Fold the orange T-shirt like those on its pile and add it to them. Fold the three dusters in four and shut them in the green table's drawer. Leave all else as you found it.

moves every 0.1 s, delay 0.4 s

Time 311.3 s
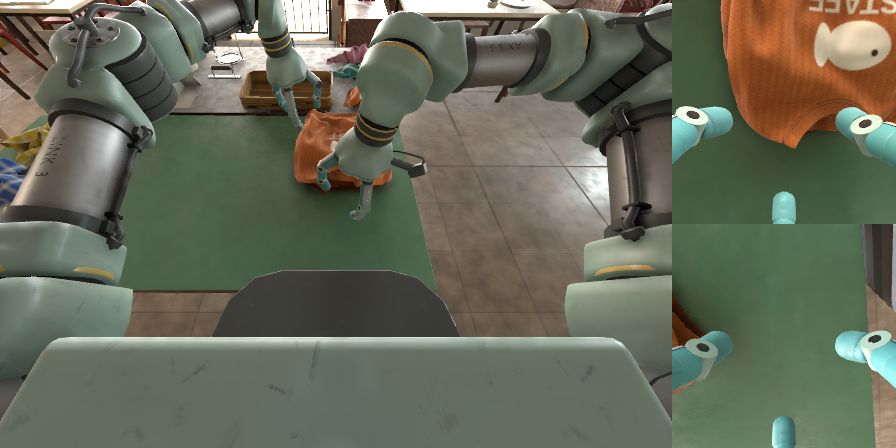C558 R509588324482598505428491431079t500452646i541524647m459524646e591530320 L478589395517598511586480547079t500548646i541476646m459476647e436534324 E500558

hold
hold
hold
hold
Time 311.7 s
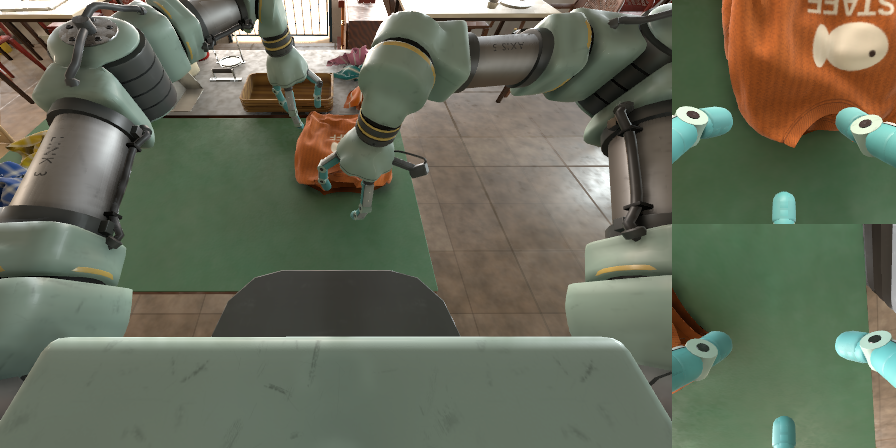C558 R508588325481598506428491431079t500452646i541524647m459524646e588530322 L477588395516598511586481547079t500548646i541476646m459476647e433534327 E500558

hold
R507500503500501501500 L498500497500496499500
R513502508499502501500t500501500i499499500m501499500 L495502498499492498500t500499500i499500500m501501500
R522504516498504502500t500504500i494497500m505497500 L491505499499486496500t500496500i494503499m506503499
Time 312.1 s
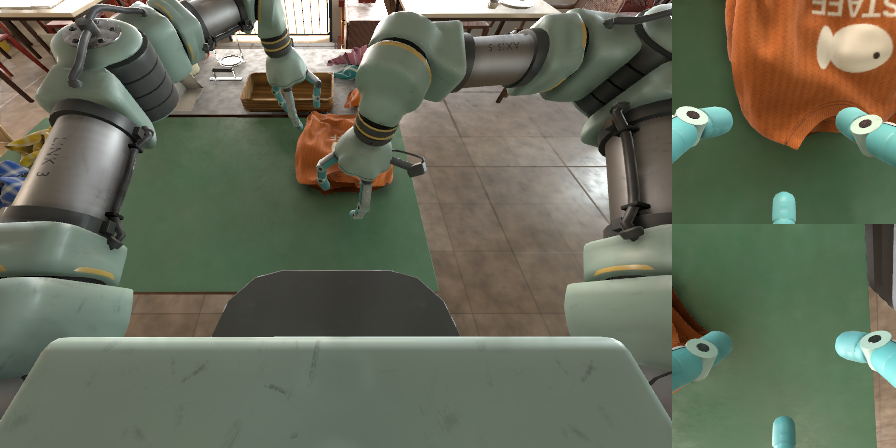C558 R508588325482598506428491431079t500452646i541524647m459524646e589530321 L477589395516598511586481547079t500548646i541476646m459476647e434534326 E500558

R529506521497505503500t500502500i498499500m501499500 L489506499499482495500t500498500i498501500m502501500
R534507524497506504500t500506499i493496499m507496499 L488507499499479494500t500494500i493504499m507504499
R535508524497506505500t500501500i500499500m501500500 L488507498499478493500t500500501i500500501m500500501
R535508524498506505500i501501500m499500500 L488507499499478493500i501499500m499499500
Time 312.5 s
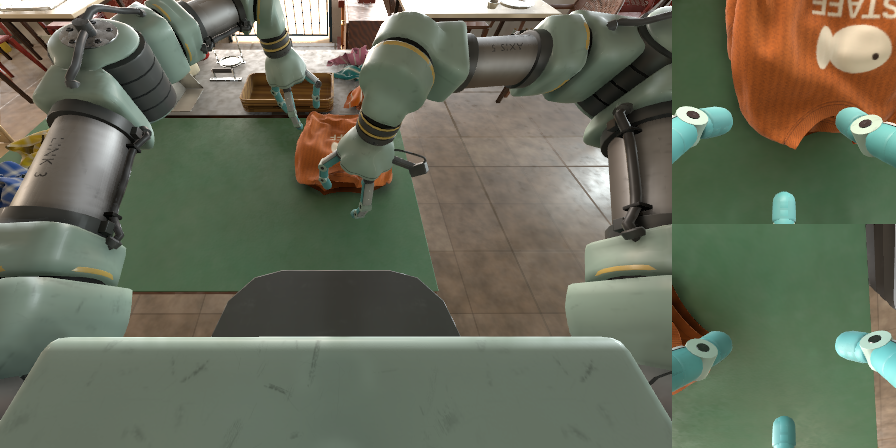C558 R509588326481598506428490431079t500452646i541524647m459524646e590531321 L476589395516598511584480550079t500548646i541476646m459476647e433535326 E500558

R534507524498506504500t500499501i502501501m498501501 L487508499498477493500t500501500i502499500m498499500
R533508524498506504500i501501500 L488508500498477493500i501500500
R532508523497506504500i499499500m501500500 L487508500498477493500i499501500m501501500
R531509523497506504500t500504499i494497499m506497499 L488508500499478493500t500495499i495503499m506503499
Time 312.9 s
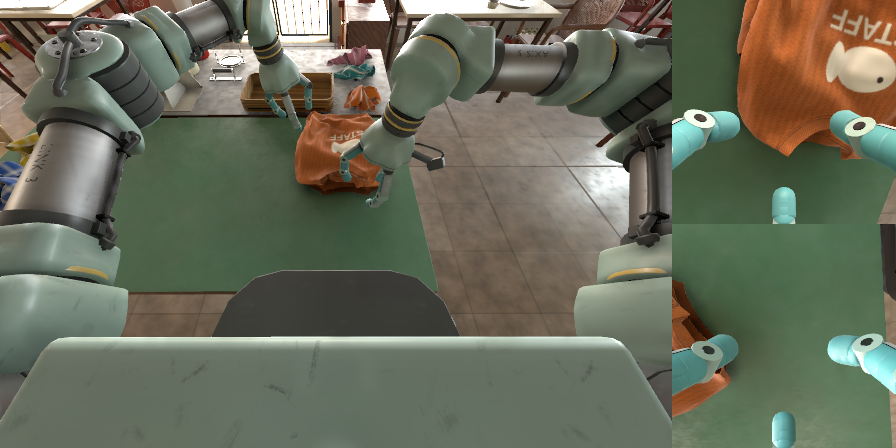C558 R519591333477597503425485436068t500457646i536521646m464521646e601535317 L473591396520597514570476567068t500543646i536479646m464479646e427537325 E500558

R530509523497506504500t500501500i499500500m501500500 L488508500499478493500t500498500i498501500m502501500
R528508522497506504500t500505499i495497499m505497499 L489508500499477493500t500494499i493504499m507504499
R526509521497506504500t500501500i500499500m500499500 L490509500498477493500t500500501i500500501m500500501
R525509521498506504500i501500500m500500501 L490508501498477493500m499499501
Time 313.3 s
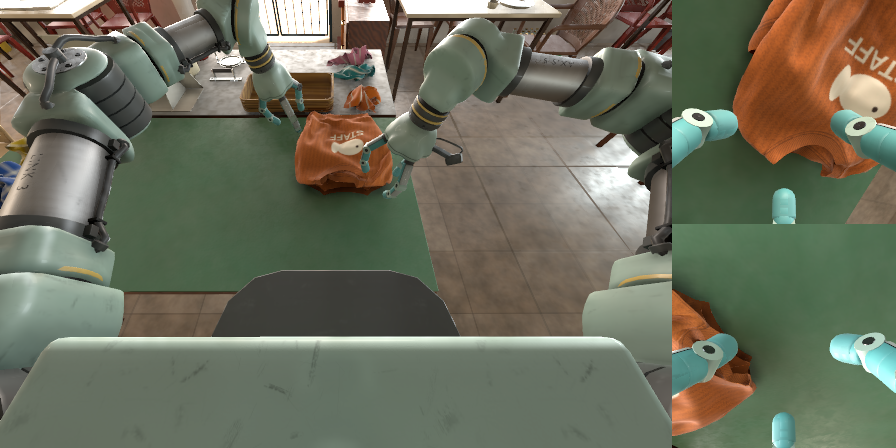C558 R530594342473596502421479442071t500456647i538522647m462522647e610539312 L469594396523596518549473583071t500544646i538478646m462478646e420541324 E500558

R523509521498506504500i500500501m500500501 L490509501498478493500t500501501i502499501m498499501
R522509521498507504500t500500501i501501500 L491509501498478493500
R520509520497507504500 L491509501499477493500t500499500i499500500m501501500
R518510519497506504500t500504500i495497499m506497499 L492509501499477494500t500498500
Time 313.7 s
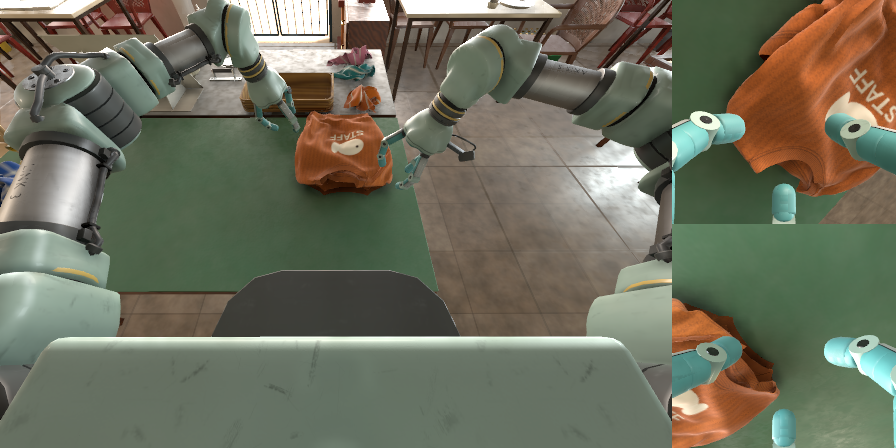C558 R539597350468595500419473448063t500460646i534519646m466520646e615543308 L465597397526594523524471593060t500539646i533481646m467481646e414544322 E500558

R516510519497506504500t500502500i498499501m501499500 L492509501499477494500
R513510519498506504500t500506498i494497499m507496498 L492509502498477493500t500495499i494504499m506503499
R511510519498506504500t500501500i500500501m500500499 L493510502498478493500t500499500i499501500m501501500
R509510517498506504500m499501500 L493510502497478492500t500499500
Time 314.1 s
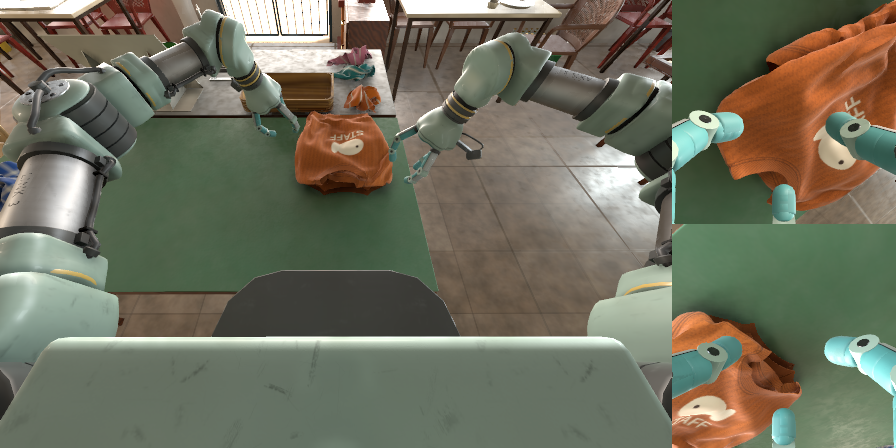C558 R546600357464593500417468455064t500459647i535520646m466520647e617546306 L462600398527592527497472596064t500540647i535480647m466480647e411548320 E500558

R508510517499506504500 L493510502496479491500i501499500m499499500
R507511516499507504500 L494509502495480489500
R506511516500507504500t500501500m500500501 L494509503495480488500t500499500i499501500m502501500
R506511516500507503500 L494510503494481488500i499500500m501500500
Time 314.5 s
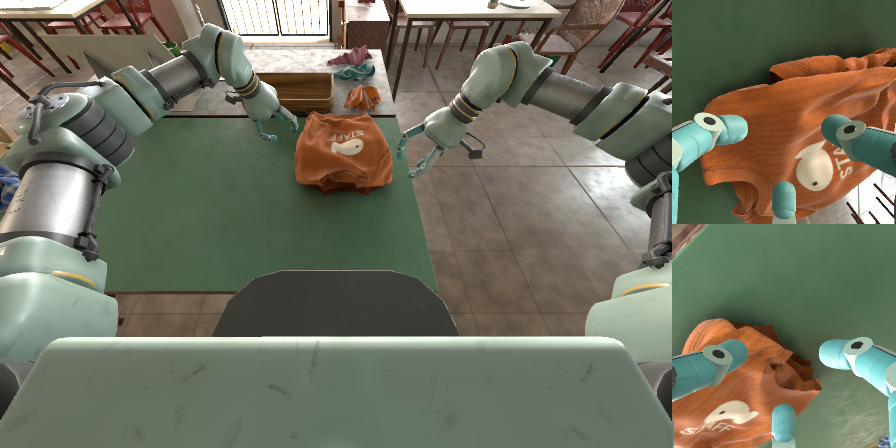C558 R551604363459591500416462462054t500464646i531518646m471517646e617549307 L460604399526591532471475592056t500537646i531482646m469482646e408552319 E500558

R506512516500506503500i498499499m501500500 L494510504494480488500m501501500
R506511516500506503500i499499500m501499500 L494511504494481488500
R505512515500506504500t500501499i498499499m502499499 L494511504494480488500t500499500i500501500m501501500
R505512515501507504500t500501500i499500500m501499500 L494511504494481488500i499501500
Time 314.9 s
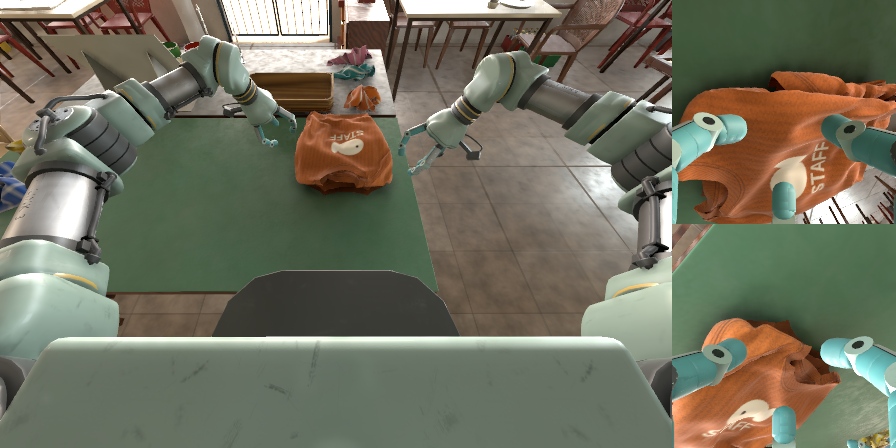C558 R553608369455589501415458469058t500463647i532519647m468519646e616552307 L458607400528590534448485584058t500537647i532481646m468481647e407556318 E500558

R505513514501507503500i499499500 L495511505494480488500i500501500
R504513514500507503500t500504500i495497499m505497499 L495511505494481488500t500496499i495503499m505503499
R504512514500507503500t500500501i500499500m501500500 L496511505494481488500t500499500i500500501m501500500
R503513514500506503500t500501500 L495511505494481488500t500496499i496502499m504502499
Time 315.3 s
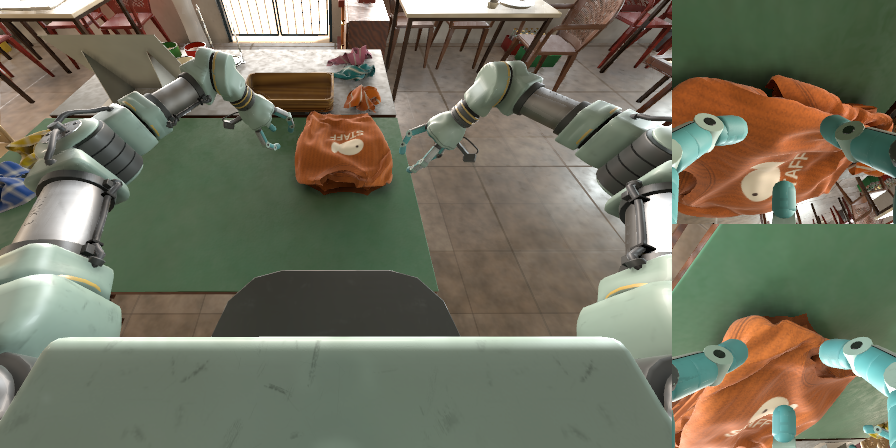C558 R555612375452588504415454475056t500464647i531518647m469518647e614556309 L456611402533588535429498571056t500536647i531481646m469482647e406561317 E500558

R503513513500506503500i501501501m499501501 L496512505494480488500t500500501i500500501m499500500
R502514512500506504500m499500500 L496512506494480488500m499499500
R502514512500507504500t500501500i499500500m501499500 L497512506494480488500t500500501i499500500m500500501
R502514512501507504500m501499500 L497512506494480488500i500499500m499499501
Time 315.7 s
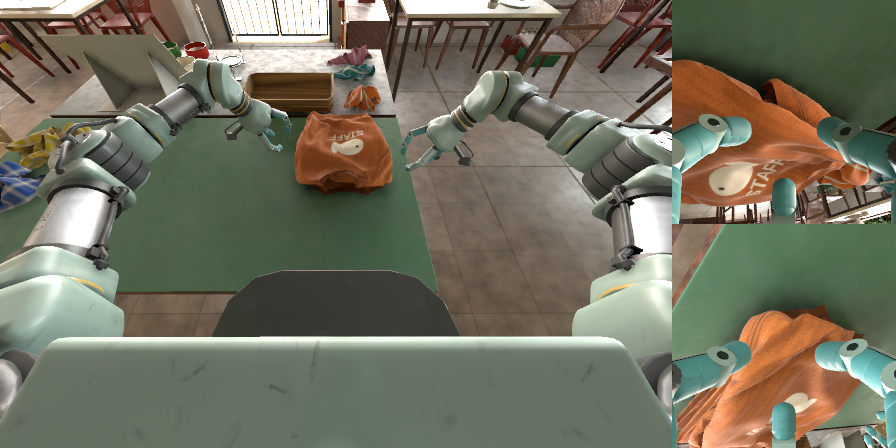C558 R556616380449586508415451481049t500466647i528516646m472516646e612559310 L455615404537586536416513553050t500534646i529483646m472484646e407565317 E500558

R502514511501507503500 L497512506495481489500i500500499
R501512509500506503500 L497510505496484490500t500500499i501500500
R500508506500504502500 L498507503497487492500
R499505503 L499503501498492495500
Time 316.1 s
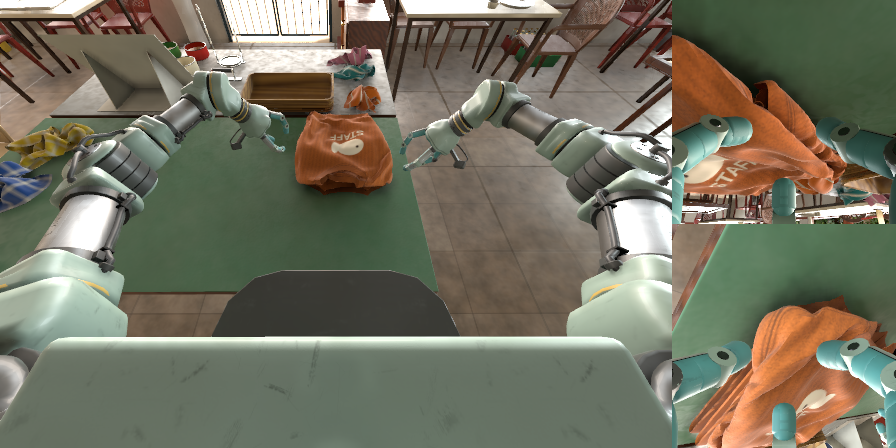C558 R557621385446584511416447487051t500466647i529517647m471517647e610563311 L454619407540583539410528532050t500533647i529483647m472484646e408569316 E500558

hold
hold
hold
hold
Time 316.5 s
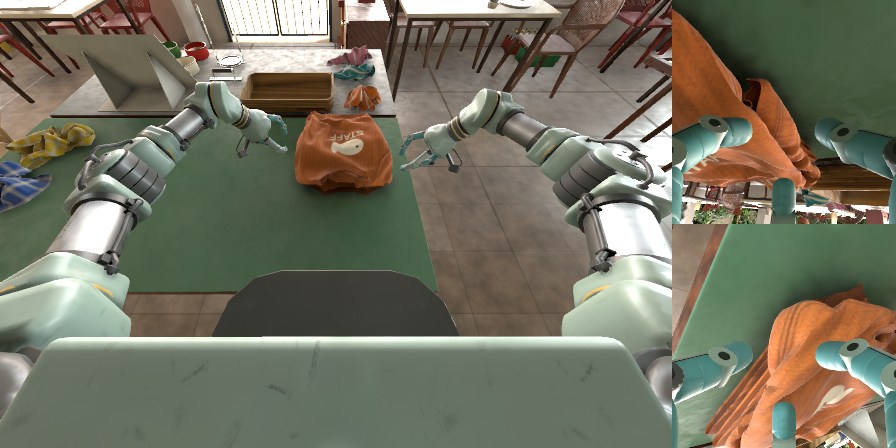C558 R558626389444582515417444493050t500467647i529517647m472516647e607567311 L453623409542580542409540513050t500533646i529483646m471483647e409573315 E500558

hold
L501498499
R499497498
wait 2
L500498498
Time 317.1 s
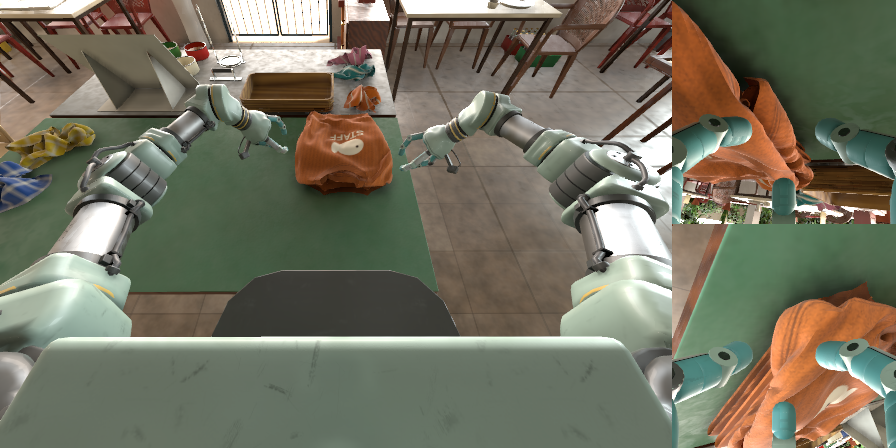C558 R558627389444581515417444493050t500467647i529517647m472516647e607567312 L453624409542580543410542509050t500533646i529483646m471483647e409574315 E500558

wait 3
Re497501503 L500497498e505503503
Re498503503 Le504505503
R500498498e499506503 Le503507503
Re500508502 Le502509504
Re500510503 Le501510504
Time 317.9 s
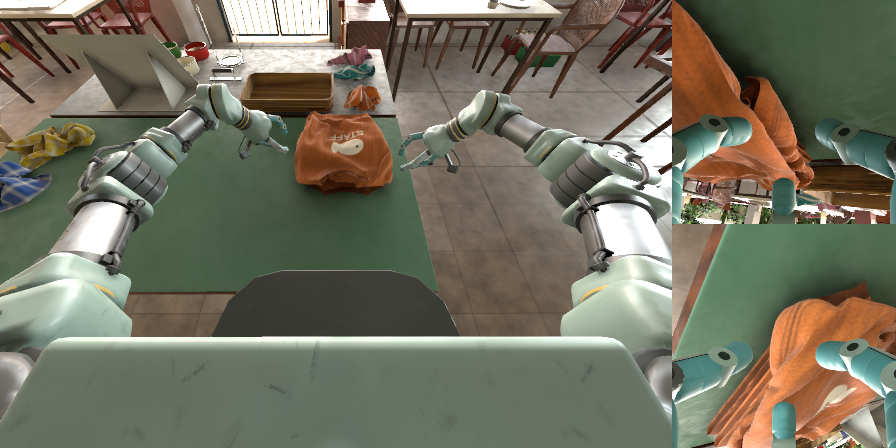C558 R558626389444581515417444493050t500467647i529517647m472516647e607567312 L453624410542580543410542509050t500533646i529483646m471483647e409574315 E500558

Re500512503 Le501511504
R499497499e500512503 Le501511504
Re499513503 Le501511504
Re499513503 Le502512504
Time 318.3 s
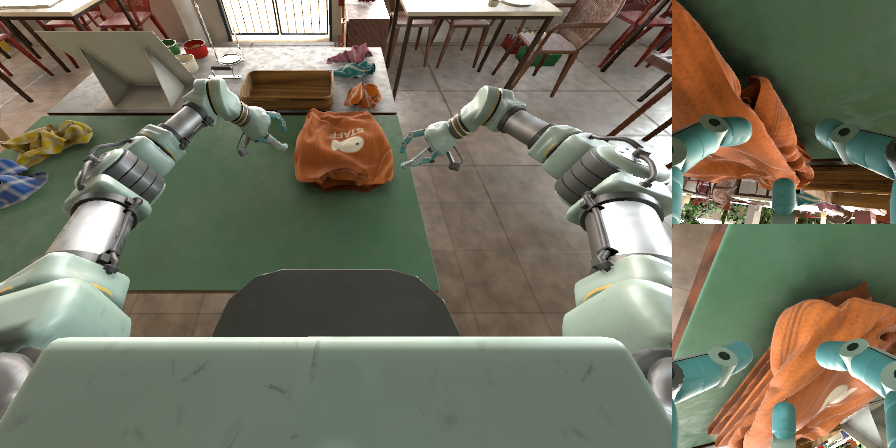C558 R558623389444581516417444494050t500467647i529517647m472516647e608565312 L453620410542580543410542509050t500533646i529483646m471483647e408572316 E500558

Re499512503 Le502511504
R500498498
R500499498e497508503 L500499498e504507504
Re497506503 Le505505503
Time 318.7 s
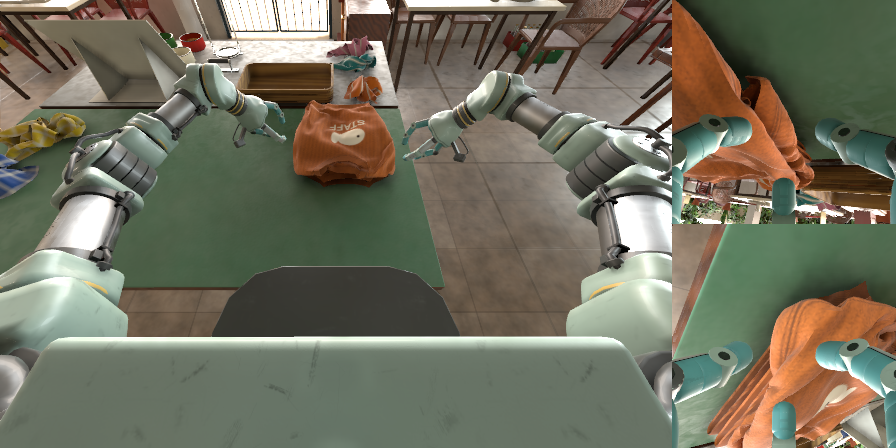C558 R558615389444581516417444493050t500467647i529517647m472516647e609560312 L453612409542580543410542509050t500533646i529483646m471483647e407568316 E500558

hold
L500499499
R499499499
hold
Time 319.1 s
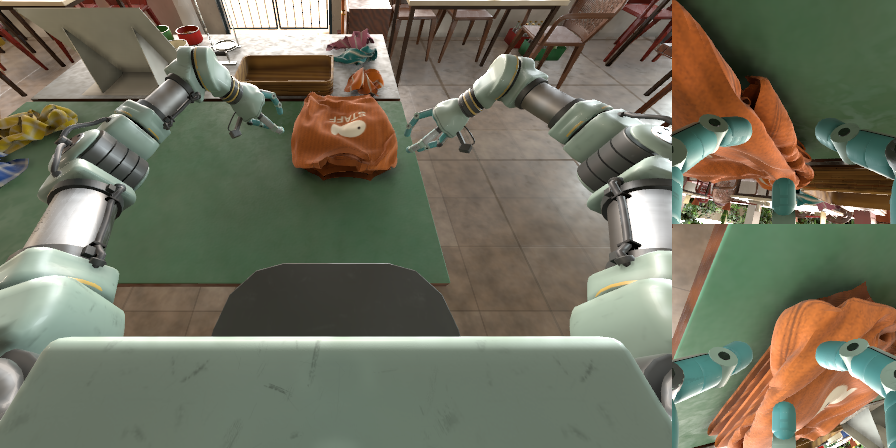C558 R558608389444581516417444494050t500467647i529517647m472516647e610557312 L453605409542580543410542509050t500533646i529483646m471483647e406564317 E500558

hold
hold
R499499499500501500500t500499500i501501500m499501500 L500498496499498498500t500501500m499500499
R499499500499502501500t500496500i503502500m496502500 L500497494497495497500t500504500i503498500m497498499
R499499501498503501500 L500497492495492494500m497498500
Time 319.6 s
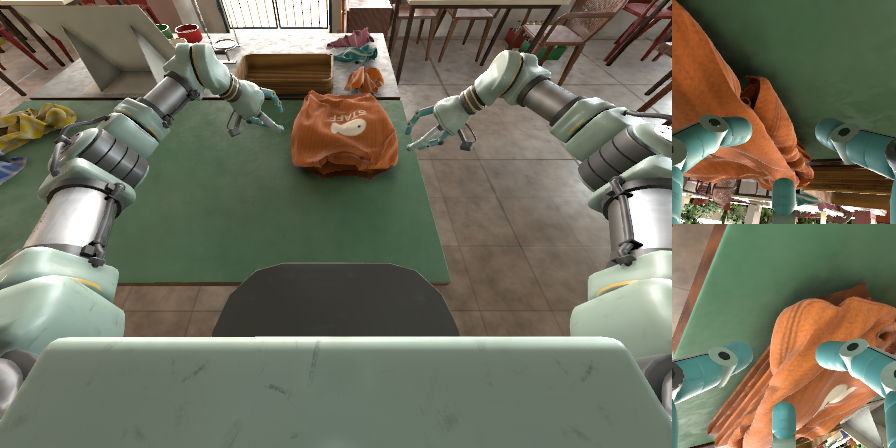C558 R558607389444581515417444493050t500467647i529517647m472516647e610556312 L453604410542580543410542509050t500533646i529483646m471483647e406564317 E500558

R498499502497503501500t500497500i503501500 L501496490494489493500t500504500i504498500m496498500
R498499502496504501500t500496500i504502500m497502500 L501497490493487492500t500504500i504498500m496498500
R497498502496504501500m497502500 L502497489492486491500t500504500i504498500m496498500
R496498502496504501500t500495500i504503500m495503500 L503497490492486491500t500505500i504498500m496498500
R495499502496504501500i503502500m497502500 L504497491492487491500t500504500i504498500m496498500
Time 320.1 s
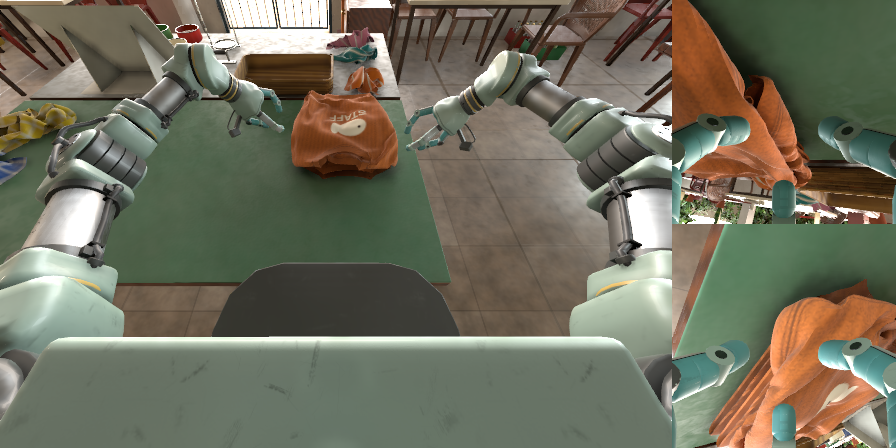C558 R557607390444581516417444495055t500464647i531518647m469518647e609557312 L453604409542580543411545504055t500536646i531482647m469482646e405564316 E500558

R494499501496504501500t500495500i505503500m495503500 L505497492493487491500t500505500i504497500m495497500
R494499501497504501500i503502500m497502500 L505498492493487491500
R494499501497504501500t500495500i505503500m495503500 L506498492493486491500t500505500i504497500m495497500
R493499501497504501500i503502500m497502500 L506498493492486491500i504498500
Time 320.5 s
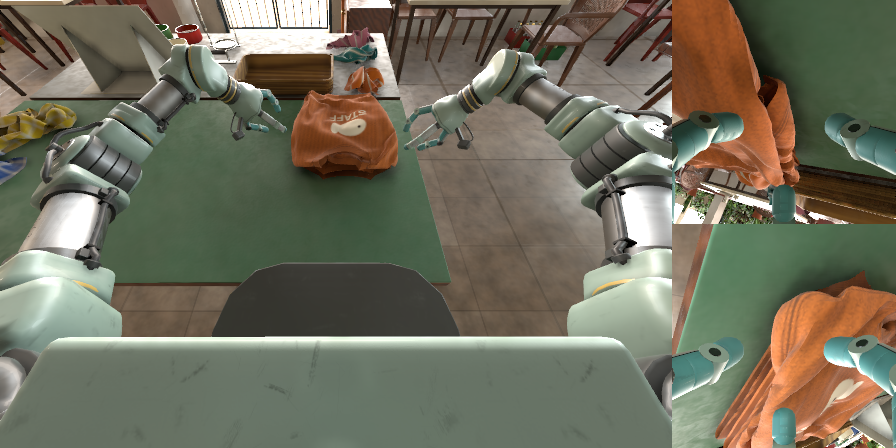C558 R557607391443581514418443502065t500459647i535520647m465520647e607556314 L454603405544579543417554485066t500541646i536480646m465480646e403566314 E500558

R493499500496504501500t500494500i505503500m495503500 L507498494492486491500t500505500i505497500m496497500
R492499500496504501500t500497500i503502500m497502500 L507499496492487491500m497498500
R492499499496503501500t500495500i505503500m495503500 L508499496493487491500t500505500i504498500m496498500
R492500499497503501500 L509500497494489492500
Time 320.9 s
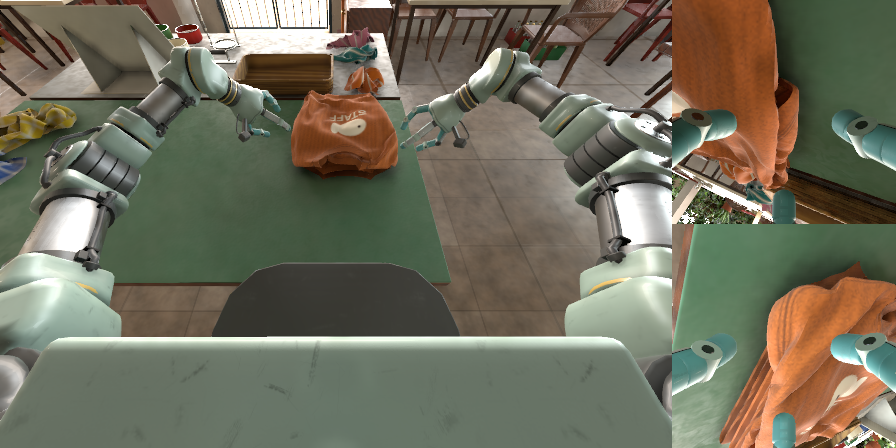C558 R555607392443581514419442508074t500455647i539523647m461522647e606556315 L456603403545578543425559470075t500546646i539477646m461477646e402567313 E500558

R490505499498502501500 L511503498496492494500i502499500
R487511498 L514508499
R485515498 L517512499
R484516498 L518513499
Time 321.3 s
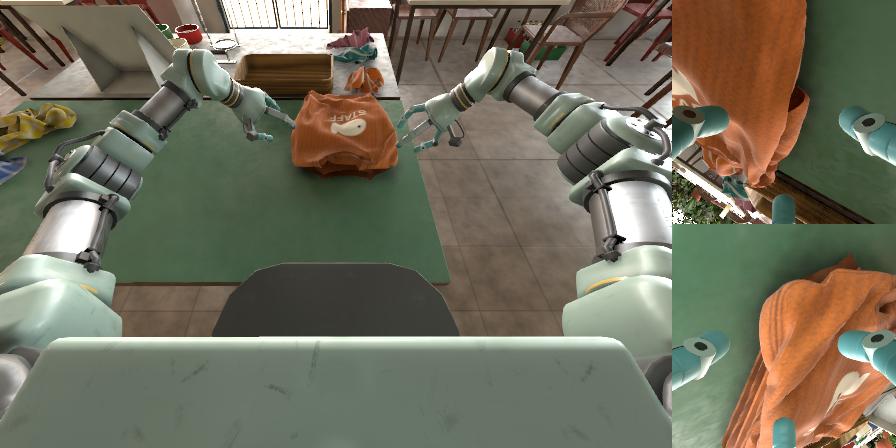C558 R553607392443581512420442514084t500450647i543525647m457525647e603556316 L458603402546577543437563454085t500551646i544475647m456475646e402569313 E500558

R485511499 L518510498
R485506499 L517504499
R486500499 L516500499
R487496499 L516498499
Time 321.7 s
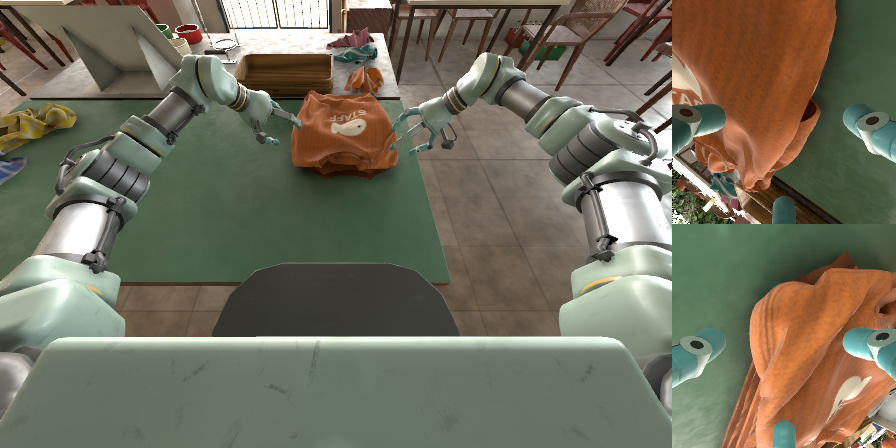C558 R549610392442581512421441516089t500448647i546527647m454527647e602558317 L462605402547576543444564448089t500553646i545474647m455474646e404572314 E500558

R488495499 L515498500
R488494499 L515498500
R487494499 L515498500
R487493499 L514497500
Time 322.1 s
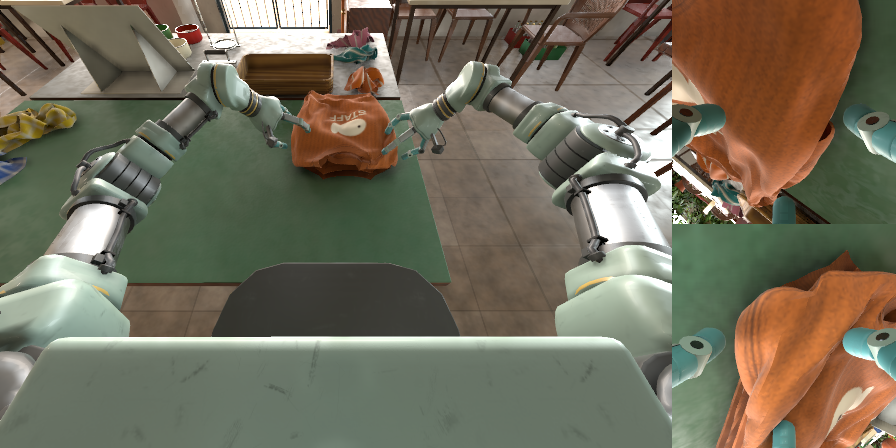C558 R544613392442581512421441516089t500448647i546527647m454527647e599560318 L468608402548576543444564448089t500553646i545474647m455474646e407574315 E500558

R486493499 L513497500
R486493499 L513497500
R486494499 L514497500
R486494499 L514498499
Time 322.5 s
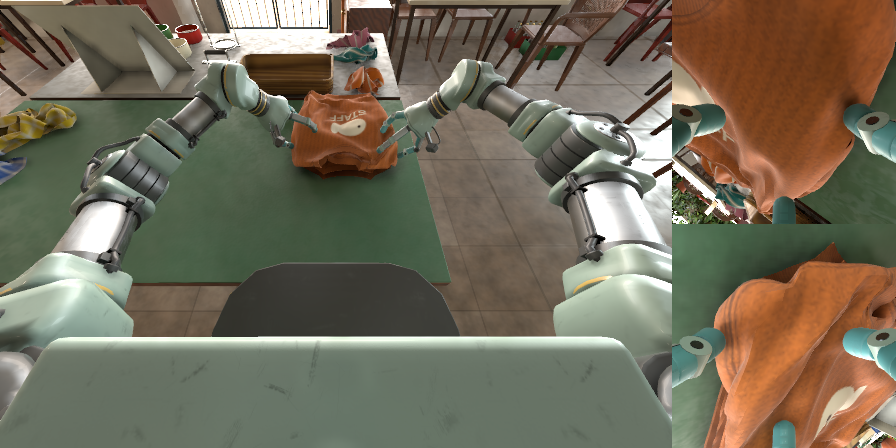C558 R540612393442581512421441516089t500448647i546527647m454527647e598560319 L473608403548577543444564448089t500553646i545474647m455474646e410574316 E500558

R485493499 L514498499
R484493499 L514498499
R482492499t500504500i498499500m501499500 L516498498
R481493499t500512500i492495499m508495499 L518499498t500495501
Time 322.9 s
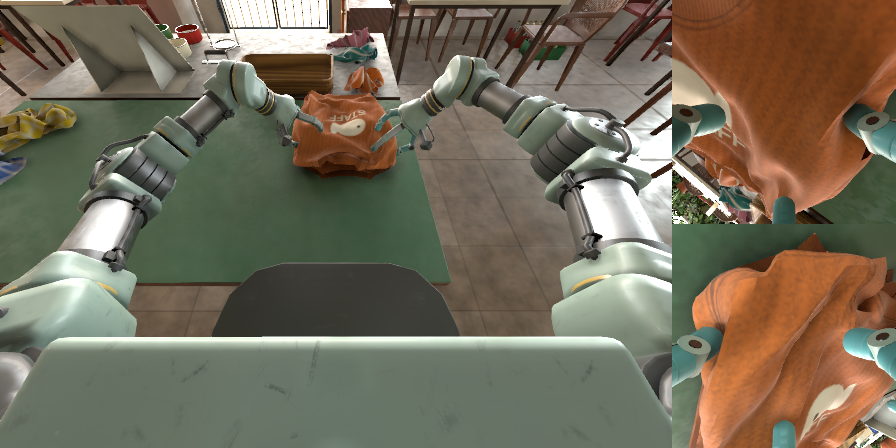C558 R536611393442581512421441516090t500446647i546527647m454527647e596559320 L477607403547577544444564448089t500553646i545474647m455474646e413573318 E500558

R482493498t500521500i484491498m516491498 L518499497t500493501
R483495498t500530499i478487496m522487496 L518500497t500490501
Rt500528500i487492498m513492498 Lt500487501
Rt500508501i514508502m487508502 L511504498t500489501
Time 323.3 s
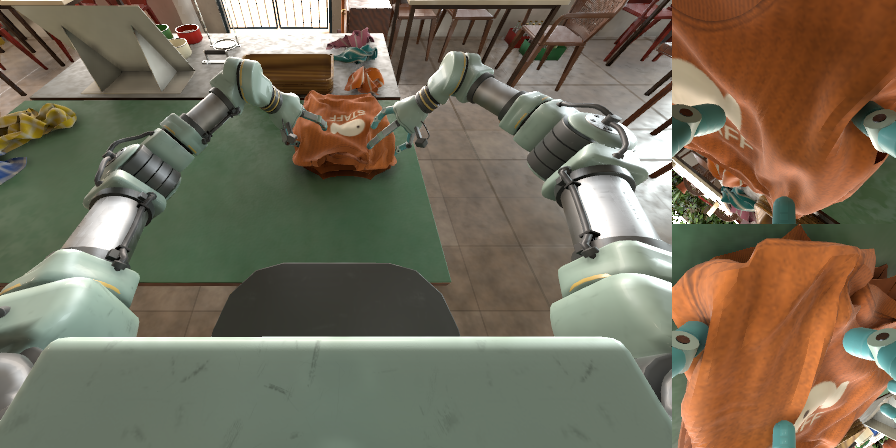C558 R533609393444582512420442516096t500436646i545527647m454526647e594558321 L480606404546577544443564448093t500559646i545474647m455474646e416572319 E500558

Rt500490501m481511503
Rt500488501 Lt500499500
Rt500493500 Lt500501500
Rt500494500 Lt500503500
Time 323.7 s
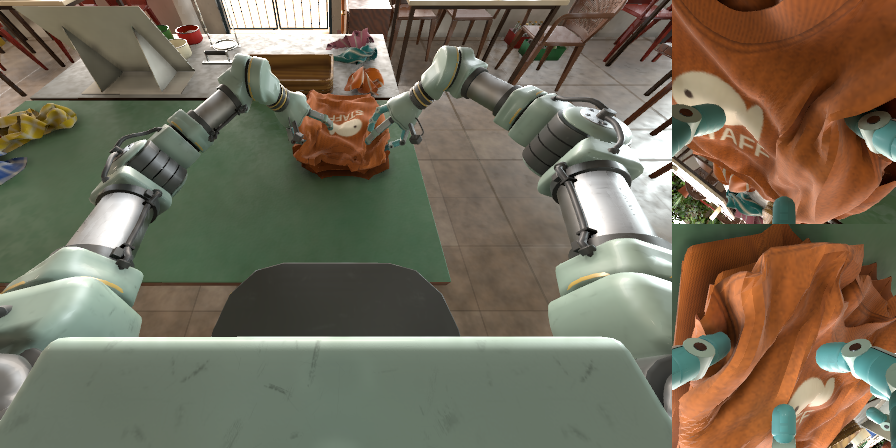C558 R528607393444582512420442516053t500458645i526515644m473515644e591557322 L485606404546577543442563448088t500551647i545474647m455474646e418572320 E500558

Rt500494500 Lt500504500
Lt500504500
Rt500494501 L499499499t500505500
R503500498 L496499498t500505500
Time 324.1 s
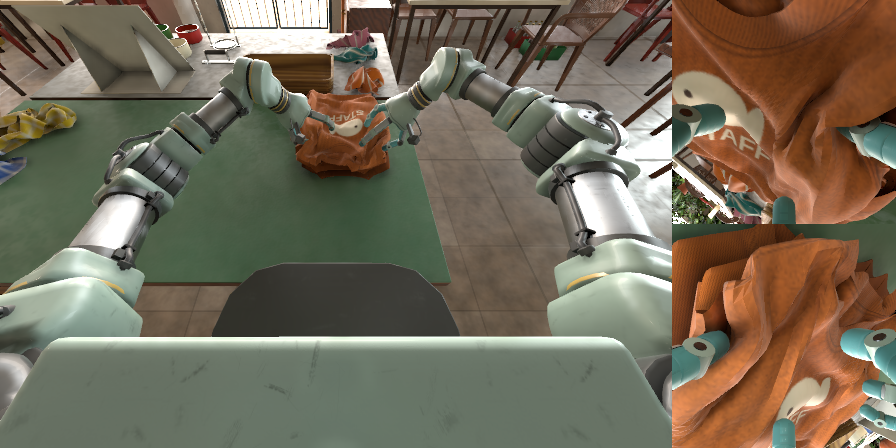C558 R528607393442581512421441516086t500450646i545526647m455526647e592557322 L485606404547577543444564448085t500547647i545474647m455474646e419573320 E500558

R507500498t500493500 L492499497t500505500
R512500498 L487499495t500506500
R516500498 L483499494
R519499498t500493500 L481498494t500506500
R520498497 L479498494
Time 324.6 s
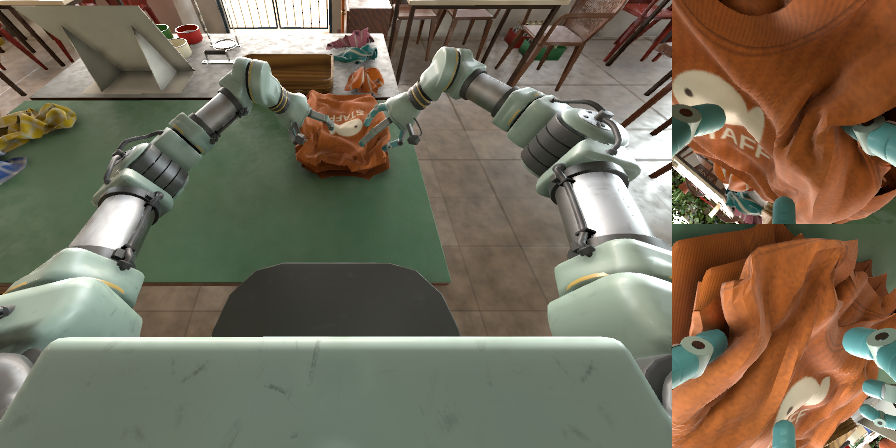C558 R528607393442581512421441516088t500449647i546526647m455526647e592557322 L484606404548576544444564448087t500550647i545474647m455474646e418573320 E500558

R521496497t500503500 L477497493
R521495496t500505500 L476496492500501501500t500505500
R522494496501499498500 L476495492500502502500
R523492495501498496500 L477491492499505504500t500499500
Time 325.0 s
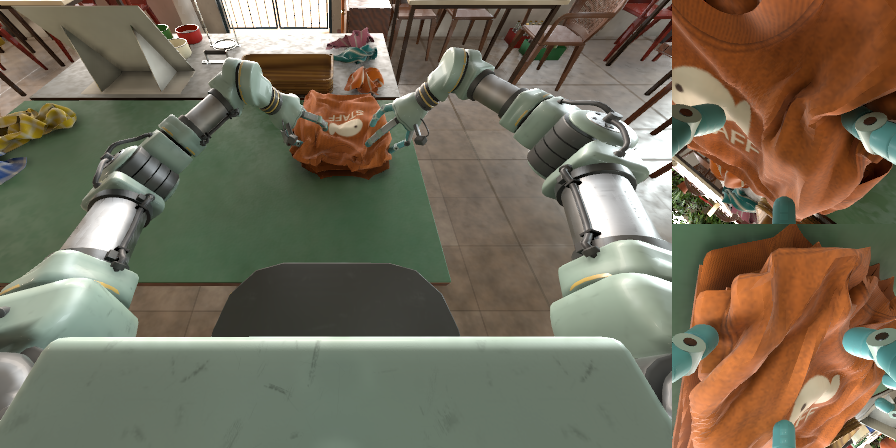C558 R533607393442581512421441516092t500442647i546526647m455526647e594557321 L479606402547576544444564448088t500552647i545474647m455474646e414573318 E500558

R524487494503496492500 L477487493499508508500t500497500
R526481492504494490500 L476481493498512512500
R528474490504493488500 L475475492498514514500t500498500
R529469488504493487500 L475469492498515515500
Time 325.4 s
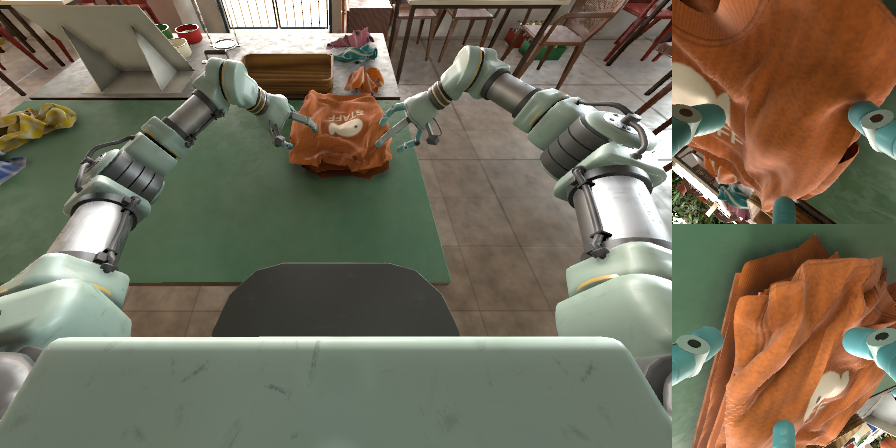C558 R540606393443581512420442516090t500446647i546526647m455526647e598557319 L472605400547577543443564448091t500557647i545474647m455474646e408573315 E500558

R530463487504493486500 L474464491498515515500
R530461486504493487500 L474462491498514515500
R527464487504494489500 L477465492498512513500
R521471489503495492500 L483472494498510510500
